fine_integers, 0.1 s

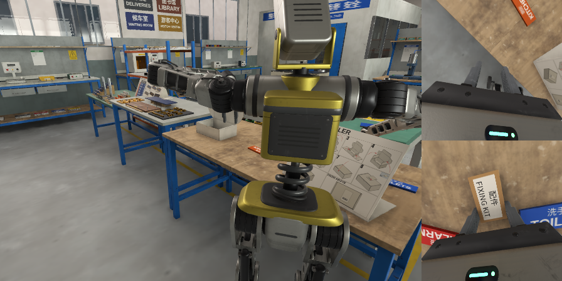R 548 -388 16, 21 -12 -97, -51 -86 0, 54. L 394 268 268, 31 -1 -95, -5 -100 -1, 44. Base. Camera -691 51 576, 90 26 -35, 27 -96 -1
54808,-38836,1599,29501,-8021,3651,5409,39435,26754,26768,30999,-812,5001,4404,0,0,0

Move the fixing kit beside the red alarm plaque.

55010,-38767,3703,30095,-6086,3461,4411,39434,26753,26767,30999,-813,5000,4404,-7,0,0
